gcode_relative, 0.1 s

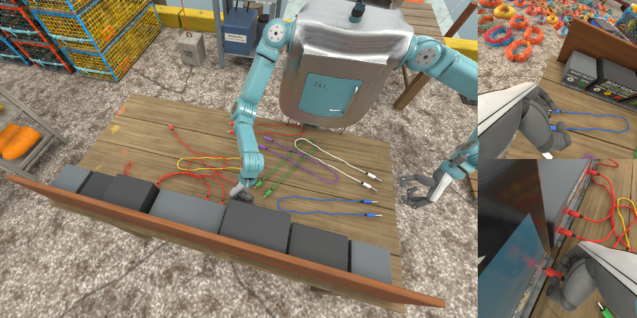R 607 -214 856, 42 50 -76, -2 -83 -56, 2, tips 19 34 106, 18 57 108, 6 46 62. L 453 280 981, -1 -83 -56, -74 -37 56, 14, tips 17 -26 106, 17 -68 108, 7 -43 74. Base. Camera 861 -153 1672, -49 -16 -86, -27 96 -3

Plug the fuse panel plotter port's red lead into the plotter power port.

T1 G91 G1 X2.8 Y0.1 Z-0.2 A0.0 B0.0 C0.0 S0.0
T2 G91 G1 X0.0 Y0.0 Z0.0 A0.0 B0.0 C0.0 S14.5
